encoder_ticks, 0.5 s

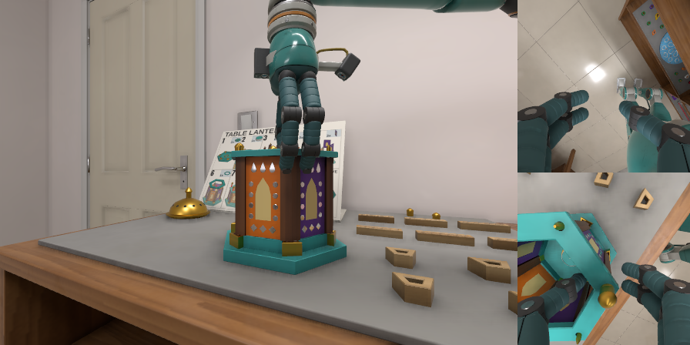R joints 132 79 -84 119 -65 90 87, 420 -191 140, 1 0 -100, -94 34 -1, 41, tips 0 -30 146, 12 29 147, -12 29 147. L joints 155 106 -92 122 -54 110 -37, 327 323 235, 0 0 -100, 0 -100 0, 35, tips 0 27 145, 12 -25 146, -12 -25 146. Torso joints 404. Base. Head -25 0. Camera 180 -38 124, 91 -42 0, -42 -91 0
3548,2948,1087,3397,1304,3071,3037,41,0,-30,146,12,29,147,-12,29,147,3808,3249,1005,3440,1436,3298,1629,35,0,27,145,12,-25,146,-12,-25,146,404,0,0,2048,1768,2048

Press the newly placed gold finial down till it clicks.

3502,2946,1038,3451,1235,2989,3063,42,0,-30,146,12,30,146,-12,30,146,3811,3248,1008,3438,1438,3302,1630,36,0,27,145,12,-26,146,-12,-26,146,402,0,0,2048,1768,2048
